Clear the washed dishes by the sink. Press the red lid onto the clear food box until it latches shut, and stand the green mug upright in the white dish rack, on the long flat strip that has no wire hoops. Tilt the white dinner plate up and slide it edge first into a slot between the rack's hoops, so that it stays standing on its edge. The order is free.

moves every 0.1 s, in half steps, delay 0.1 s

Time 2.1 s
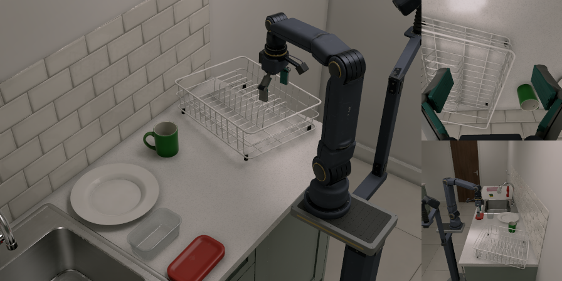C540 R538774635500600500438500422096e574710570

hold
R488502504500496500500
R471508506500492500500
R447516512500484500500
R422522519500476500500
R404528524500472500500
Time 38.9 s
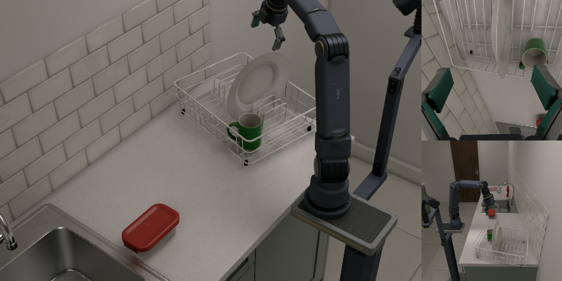C540 R534756683481595526556532424096e569714599

hold
hold
hold
hold
hold
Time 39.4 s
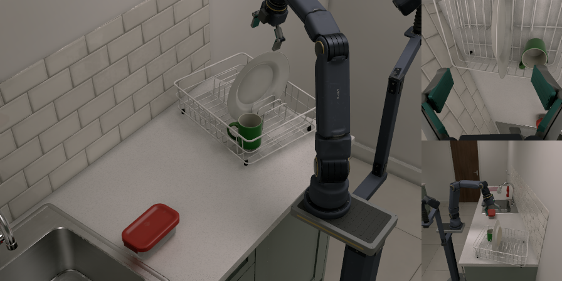C540 R534756683481595526556532424096e569714599

hold
hold
hold
hold
hold
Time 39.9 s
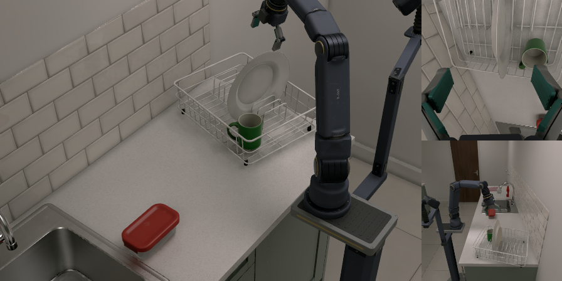C540 R534756683481595526556532424096e569714599

done
